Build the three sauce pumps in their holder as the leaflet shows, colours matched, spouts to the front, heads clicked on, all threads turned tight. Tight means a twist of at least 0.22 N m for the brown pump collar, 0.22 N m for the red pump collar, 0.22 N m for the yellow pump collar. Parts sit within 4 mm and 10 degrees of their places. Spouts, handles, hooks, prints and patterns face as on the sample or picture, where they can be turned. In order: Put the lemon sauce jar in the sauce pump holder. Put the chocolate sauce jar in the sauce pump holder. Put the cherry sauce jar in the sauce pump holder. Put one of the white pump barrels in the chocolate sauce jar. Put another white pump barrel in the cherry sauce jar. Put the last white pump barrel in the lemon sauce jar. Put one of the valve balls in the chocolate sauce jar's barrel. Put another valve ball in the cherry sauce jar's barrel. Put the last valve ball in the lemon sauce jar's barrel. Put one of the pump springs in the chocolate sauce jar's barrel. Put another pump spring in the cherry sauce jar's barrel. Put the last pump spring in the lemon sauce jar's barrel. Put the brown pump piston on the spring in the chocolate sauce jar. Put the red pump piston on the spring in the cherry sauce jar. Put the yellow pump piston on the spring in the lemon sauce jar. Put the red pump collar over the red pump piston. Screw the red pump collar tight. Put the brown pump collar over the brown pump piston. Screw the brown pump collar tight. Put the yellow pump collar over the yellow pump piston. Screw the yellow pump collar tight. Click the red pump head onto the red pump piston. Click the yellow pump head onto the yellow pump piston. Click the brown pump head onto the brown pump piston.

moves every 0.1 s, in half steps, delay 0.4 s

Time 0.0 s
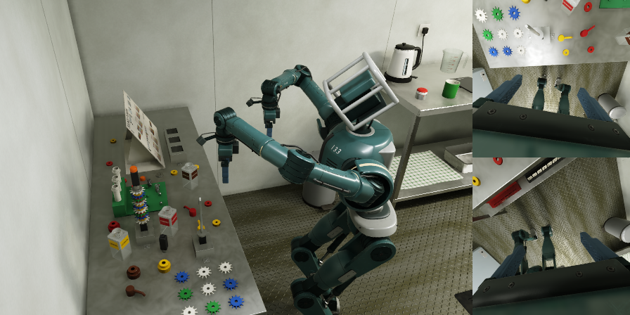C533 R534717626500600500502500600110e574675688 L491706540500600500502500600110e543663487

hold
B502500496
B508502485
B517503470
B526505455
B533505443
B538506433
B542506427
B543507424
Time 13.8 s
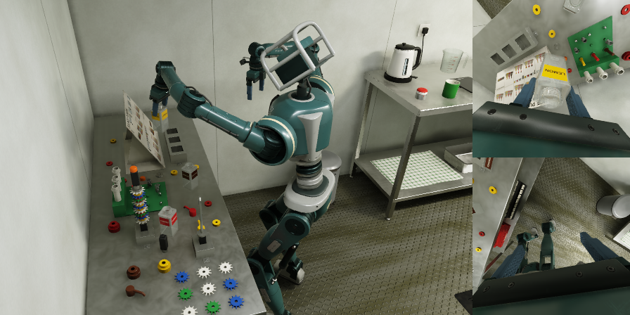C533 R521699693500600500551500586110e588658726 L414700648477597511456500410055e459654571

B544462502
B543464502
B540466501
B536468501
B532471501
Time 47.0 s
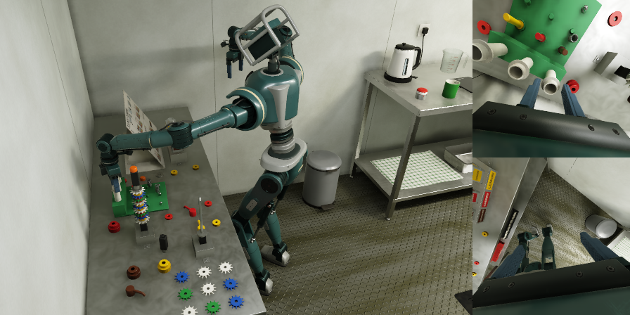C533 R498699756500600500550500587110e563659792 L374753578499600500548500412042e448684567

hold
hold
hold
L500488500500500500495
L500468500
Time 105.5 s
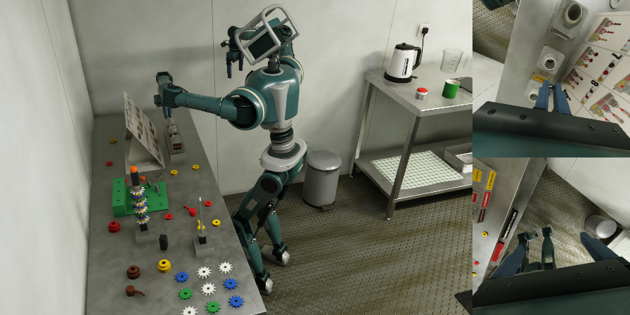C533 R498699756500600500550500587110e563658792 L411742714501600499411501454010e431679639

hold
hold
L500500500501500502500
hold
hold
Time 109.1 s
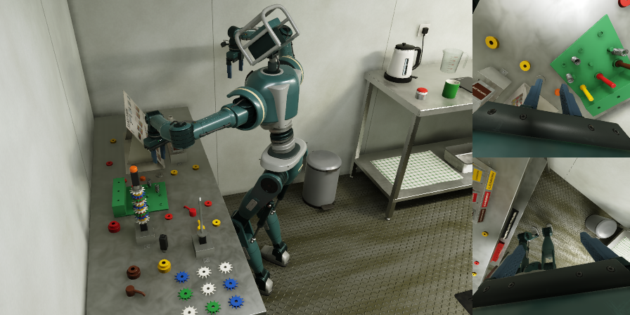C533 R498699756500600500550500587110e563658792 L410754626500600500433500426035e451683564

L472522399500490500500
L474520405500490500500
L480524421500492500500
L487530452498496501500
L494528477
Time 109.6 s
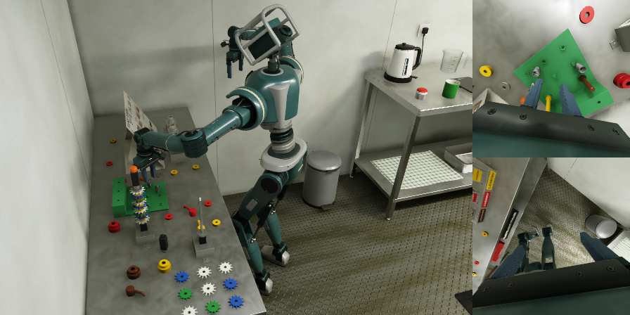C533 R498699756500600500550500587110e563658792 L403760595500600500442500419035e463686554

L498514494
L500504500500498500500
hold
hold
hold
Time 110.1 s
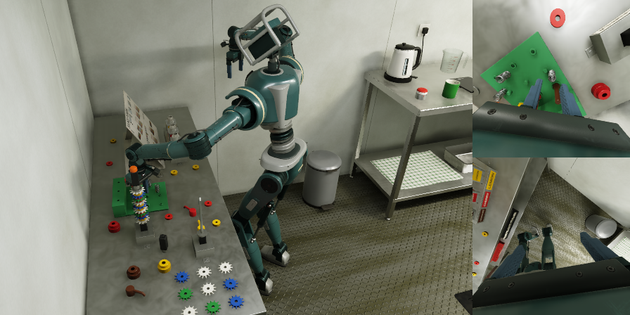C533 R498699756500600500550500587110e563658792 L399766581500600500446500416035e465687553

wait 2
L502514499
L502532499
L502544496
L500544497
L502534499
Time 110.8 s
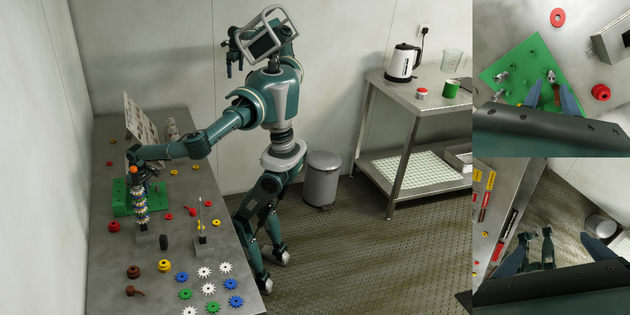C533 R498699756500600500550500587110e563658792 L399767581500600500447500415035e464687553

L500522500
L500510500
hold
hold
L500500500500500500474
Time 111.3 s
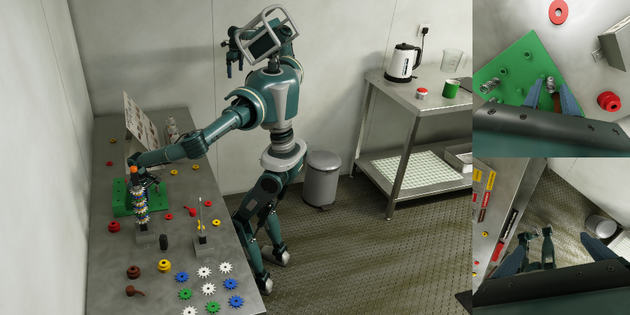C533 R498699756500600500550500587110e563658792 L399777581500600500447500415035e462687555

hold
hold
hold
hold
hold
L500496500
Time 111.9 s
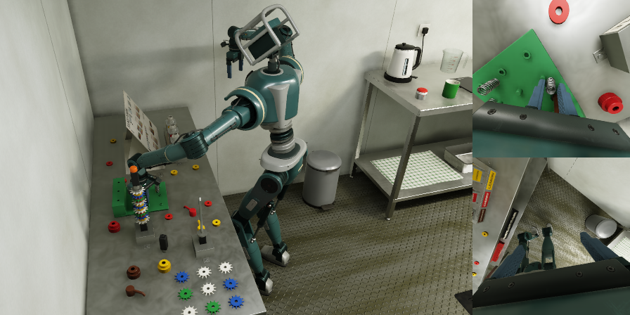C533 R498699756500600500550500587110e563658792 L399778581500600500447500415018e461688555

L500480500
L501460502
L503446503
L502442509
L508452532
L515466560
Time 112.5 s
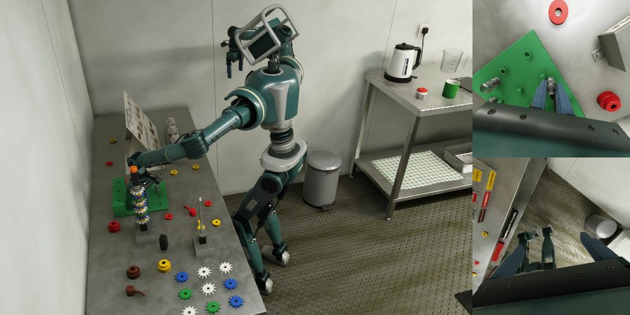C533 R498699756500600500550500587110e563658792 L399774581500600500447500415018e463687554

L522472585
L525472601
L528470608
Re500502500 L527470607e465490526
L528468608
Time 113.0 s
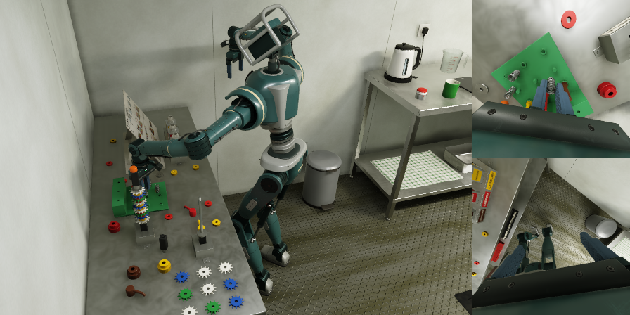C533 R498699756500600500550500587110e563658792 L402763589500600500447500415018e465686553

L527466607
L530470604
L527470604
L527470607
L527470607e447478568
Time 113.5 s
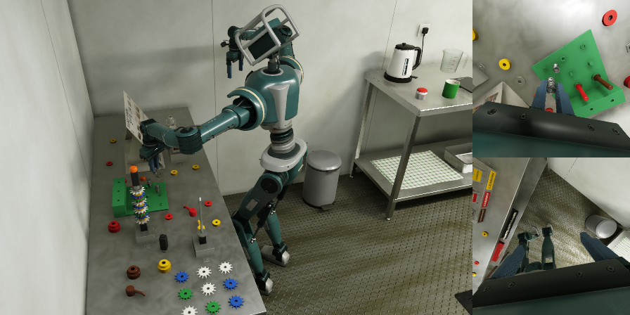C533 R498699756500600500550500587110e563659792 L410754620500600500447500415018e454684561

L528468608e450474574
L529468605e453474582
L529470605
L526468605
L525472598
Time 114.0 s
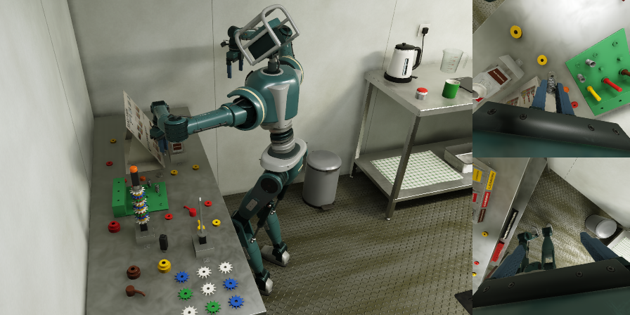C533 R498699756500600500550500587110e563659792 L416747644500600500447500416018e443681573

L524478586
L518494560
L508510535
L503514513
hold
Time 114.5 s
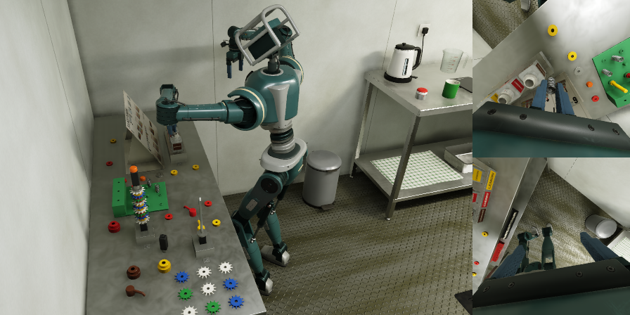C533 R498699756500600500550500587110e563659792 L423739670500600500447500416018e433675594

L500500500
hold
hold
hold
hold
L496502511
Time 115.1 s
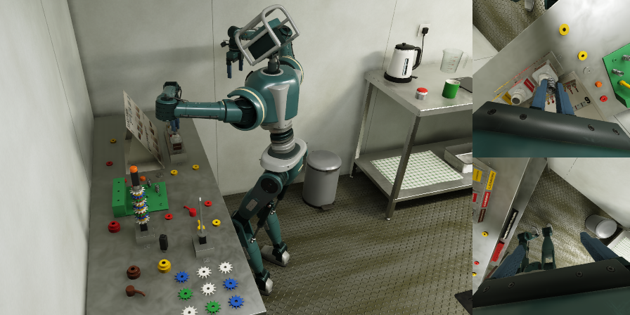C533 R498699756500600500550500587110e563659792 L425740677500600500446500416018e431675603

L492504525
L493508526
L495510517
L498508507
hold
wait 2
